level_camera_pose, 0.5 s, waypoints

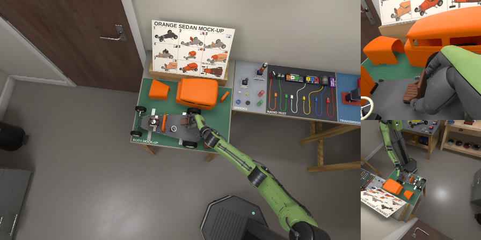R 36 1302 343, -71 69 13, 17 -1 99, 20, tips 14 23 124, 15 71 125, 6 45 62, -10 43 55. Base. Camera 2220, 0 97 26, 100 0 0
R509826336429569513517499599020t500500500i500500500m500500500r500500500 B500500500

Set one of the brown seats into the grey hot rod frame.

R509826336429570513517499599027t500495500i500504500m500500501r500500501
